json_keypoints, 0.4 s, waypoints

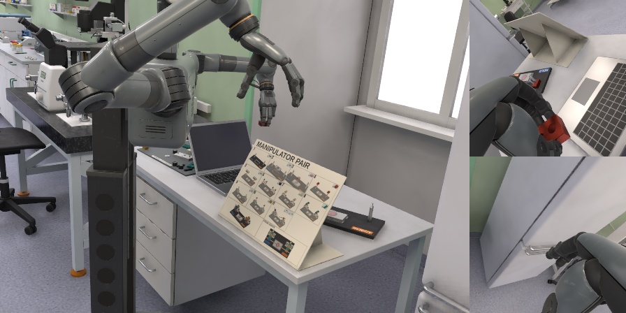R 336 -448 532, 0 1 -100, 98 -19 0, 96, tips 17 -13 122, 29 106 123, 6 107 125, -18 107 121. L 401 566 233, 0 -1 -100, -21 98 -1, 26, tips 16 -27 123, 26 -69 124, 6 -69 124, -14 -43 56. Base. Camera 261 -1446 715, 1 95 -31, 100 1 7
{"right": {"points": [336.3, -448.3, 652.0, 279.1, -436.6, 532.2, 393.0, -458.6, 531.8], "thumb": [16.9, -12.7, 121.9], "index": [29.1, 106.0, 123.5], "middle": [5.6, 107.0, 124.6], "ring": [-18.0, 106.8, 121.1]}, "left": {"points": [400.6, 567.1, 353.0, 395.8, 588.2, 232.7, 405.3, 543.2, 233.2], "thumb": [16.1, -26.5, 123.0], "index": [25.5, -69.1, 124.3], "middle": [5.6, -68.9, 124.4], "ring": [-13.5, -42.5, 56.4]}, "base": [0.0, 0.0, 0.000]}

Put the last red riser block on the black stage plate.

{"right": {"points": [335.6, -448.7, 651.9, 278.4, -437.1, 532.1, 392.3, -459.1, 531.8], "thumb": [16.8, -12.7, 121.9], "index": [29.1, 105.9, 123.5]}, "left": {"points": [401.1, 566.3, 353.9, 397.9, 580.1, 233.7, 404.3, 549.9, 234.1], "thumb": [18.9, -52.5, 114.1], "index": [24.6, -55.5, 120.4], "middle": [5.6, -55.5, 119.4], "ring": [-13.4, -42.4, 56.4]}, "base": [0.0, 0.0, -0.249]}
